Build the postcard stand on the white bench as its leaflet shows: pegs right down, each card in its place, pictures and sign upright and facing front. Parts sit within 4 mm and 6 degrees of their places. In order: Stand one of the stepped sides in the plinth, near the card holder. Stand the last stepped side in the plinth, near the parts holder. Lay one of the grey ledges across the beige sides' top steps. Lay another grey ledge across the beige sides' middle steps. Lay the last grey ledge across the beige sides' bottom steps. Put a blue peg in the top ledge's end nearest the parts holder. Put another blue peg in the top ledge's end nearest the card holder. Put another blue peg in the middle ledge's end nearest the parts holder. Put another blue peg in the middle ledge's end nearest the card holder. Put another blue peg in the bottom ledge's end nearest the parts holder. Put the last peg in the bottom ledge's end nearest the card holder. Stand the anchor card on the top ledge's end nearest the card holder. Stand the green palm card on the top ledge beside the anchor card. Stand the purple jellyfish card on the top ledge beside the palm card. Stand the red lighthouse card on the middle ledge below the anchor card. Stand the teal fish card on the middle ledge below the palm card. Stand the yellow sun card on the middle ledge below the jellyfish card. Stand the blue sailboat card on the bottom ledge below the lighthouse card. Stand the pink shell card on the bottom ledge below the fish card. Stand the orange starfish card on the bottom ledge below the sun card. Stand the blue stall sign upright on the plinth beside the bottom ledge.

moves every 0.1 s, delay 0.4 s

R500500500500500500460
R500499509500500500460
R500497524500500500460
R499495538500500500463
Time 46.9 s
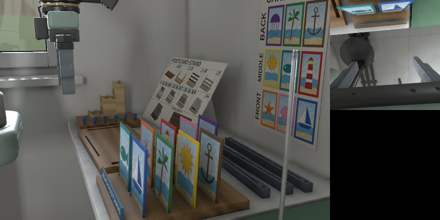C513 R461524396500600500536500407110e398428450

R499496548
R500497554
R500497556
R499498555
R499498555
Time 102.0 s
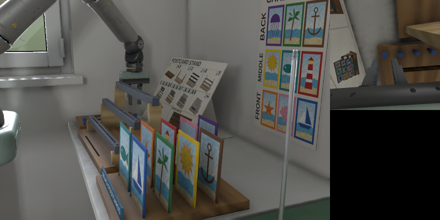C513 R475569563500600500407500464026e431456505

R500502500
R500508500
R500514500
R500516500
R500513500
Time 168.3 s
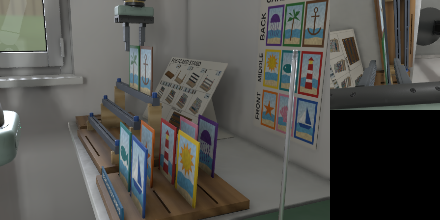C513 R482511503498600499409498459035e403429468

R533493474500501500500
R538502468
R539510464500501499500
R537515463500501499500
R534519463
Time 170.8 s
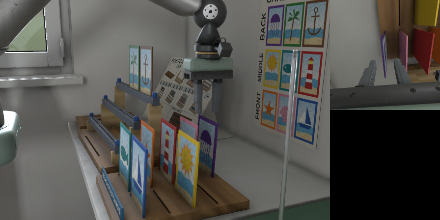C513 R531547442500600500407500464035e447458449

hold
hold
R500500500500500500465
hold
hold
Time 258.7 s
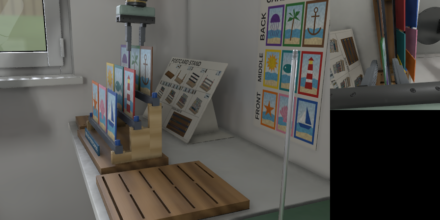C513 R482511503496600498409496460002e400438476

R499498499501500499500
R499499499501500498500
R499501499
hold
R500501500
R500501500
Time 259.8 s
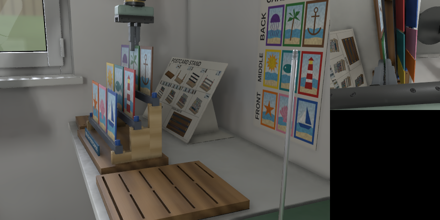C513 R482511503498600499409498460002e398437475

hold
R500498500
R500487500
R499476501
R495472501499500500500
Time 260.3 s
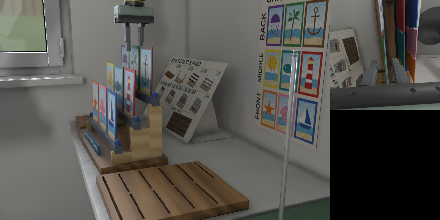C513 R482511503499600499409498460030e398437475

R488474502498500499500
R474477505496499498500
R461480507494500498500
R455485508494500497500
R454489508493500497500
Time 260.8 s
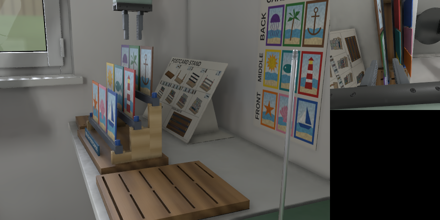C513 R479500503499600498409498460030e394435474

R452490509492500497500
R452492509492500497500
R452494508493500497500
R452495508493500497500
R454497509494500497500
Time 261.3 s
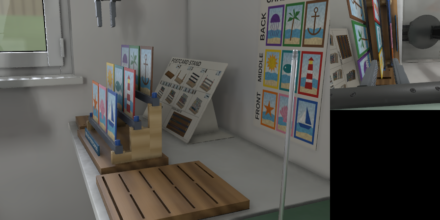C513 R455491508505599485409499459030e375428468

R458499508495500498500
R468502506496500499500
R479503504
R490502502499500500500
R497501501
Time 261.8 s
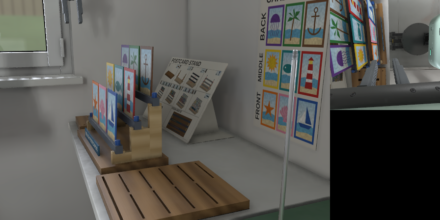C513 R429489512512596474409500459030e362425460

hold
R500500500
R501500500
R509500502501500500500
R520501505503500501500
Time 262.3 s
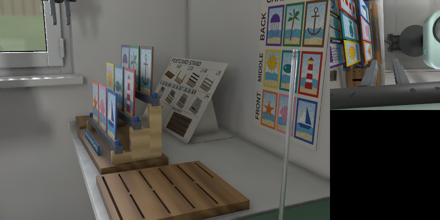C513 R423490513512595471409500459030e361425459

R532504509505500502500
R542506511507500503500
R546507513508500504500
R546508512509500504500
R546510513509500503500
R546511512509500503500
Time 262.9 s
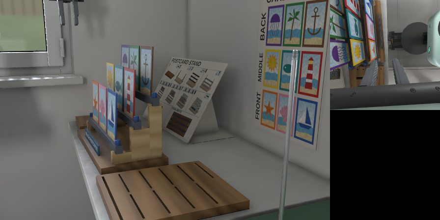C513 R434491516510597477409500459030e368426465

R543514512508500503500
R538518511507500503500
R527521508506500502500
R516522504504500501500
R506520502
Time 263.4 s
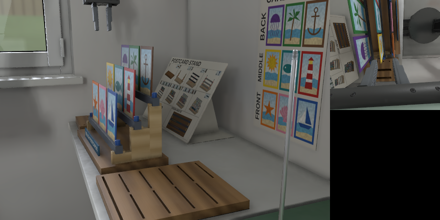C513 R459496523503600493409499459030e385432477

R502519501
R500511500
R500503500
hold
hold
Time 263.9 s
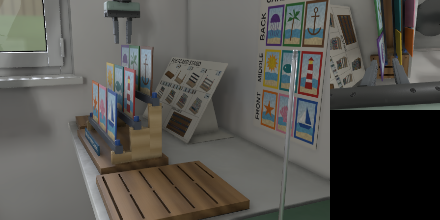C513 R470508526499600500409499459030e393436481

R498500499
R496500498
R495500498
R496501499
R497500499
R497500498
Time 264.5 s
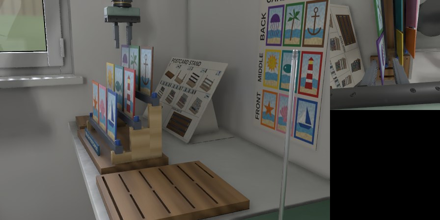C513 R469509526500600500409500459030e392436480

R497500498
R498500499
R498500500
hold
hold
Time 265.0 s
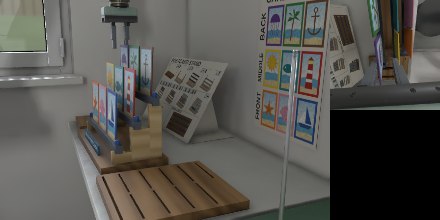C513 R467510525500600500409500459030e391435479

hold
R501490500
R502481499
R502482491
R501488480
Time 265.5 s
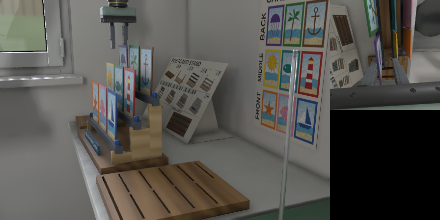C513 R467510525500600500409500459030e390435479

R499496466
R498503455
R498510451
R498516452
R498520454
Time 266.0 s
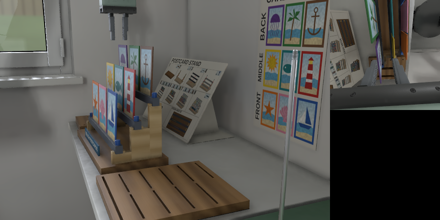C513 R467503516500600500409500459030e388433475

R499522455
R500525456
R500529458
R500532461
R500534465
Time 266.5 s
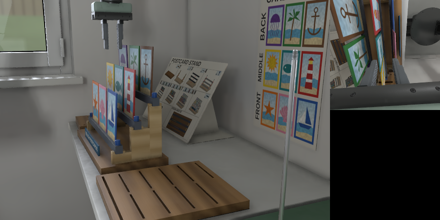C513 R466512490500600500409500459030e383429466

R500535474
R500534483
R500529492
R500522497
R500512500
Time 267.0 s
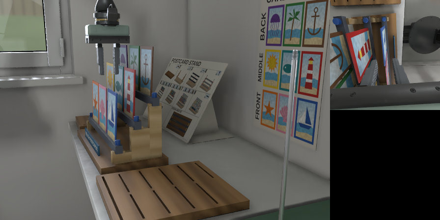C513 R467530470499600500409500459030e386430463

hold
hold
R500500500
hold
R499500500
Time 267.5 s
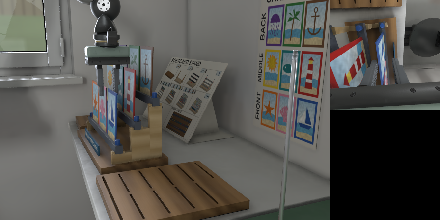C513 R467540468500600500409500459030e391432464

R497500499
R496500499
R496500499
R496500499
R497500498
R497500498
hold
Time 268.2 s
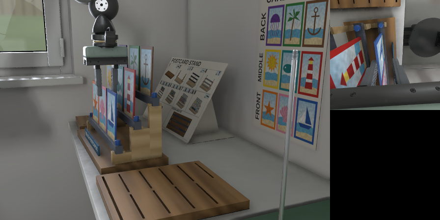C513 R465540468500600500409500459030e390431464

R498500499
R498500499
hold
hold
hold
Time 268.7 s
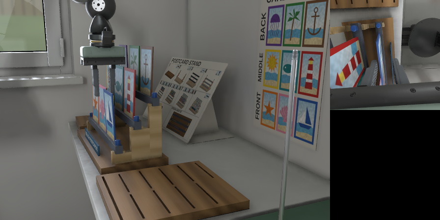C513 R464540467500600500409500459030e389431463

R502485501
R506468503
R512458505
R519457508
R525465511
R528478513
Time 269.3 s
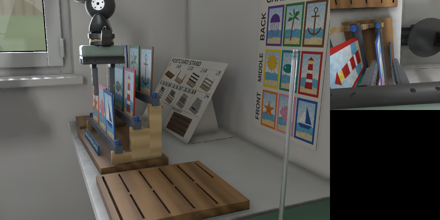C513 R464535467500600500409500459030e386430462

R524496511
R515509507
R507517503
R503519501
R500513500
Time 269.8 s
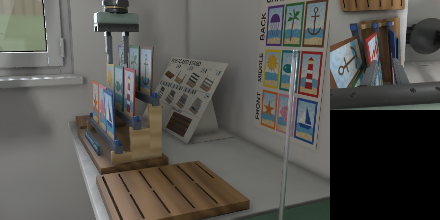C513 R476517472500600500409500459030e391432465

hold
hold
hold
R499500499
R497500498
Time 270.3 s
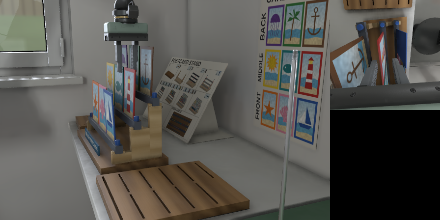C513 R479525474499600500409499459030e395434466

R496500498
R496500498
R497500498
R497500498
R497500499
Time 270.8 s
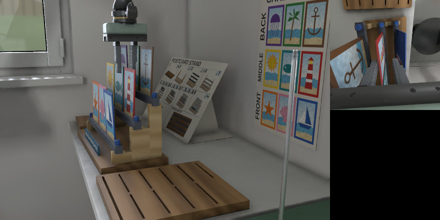C513 R478525473500600500409500459030e394433466

R498500500
R498500500
hold
R499500499
hold
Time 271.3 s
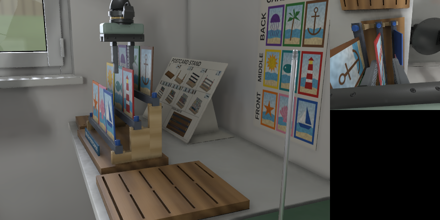C513 R476525472500600500409500459030e393433465

hold
hold
R501489501
R501477503500500499500
R495471507499500499500
R486471513497500499500
